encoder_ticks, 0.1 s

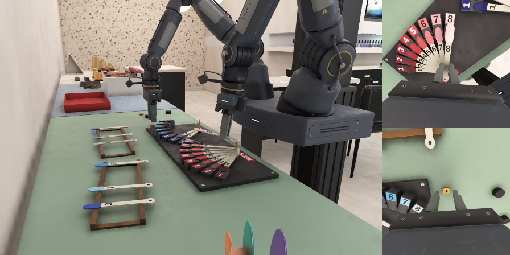R joints 16 39 -3 109 -35 30 12, 422 -315 36, 0 0 -100, 1 -100 0, 34. L joints -7 34 10 137 -68 23 35, 313 110 82, 9 -9 -99, -71 -71 0, 12. Torso joints 533. Base. Camera 701 832 330, -35 -90 -27, -93 36 1
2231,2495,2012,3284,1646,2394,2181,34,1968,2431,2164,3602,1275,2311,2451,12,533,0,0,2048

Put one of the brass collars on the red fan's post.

2230,2511,2004,3283,1639,2377,2187,34,1964,2437,2157,3600,1266,2306,2460,0,533,0,0,2048
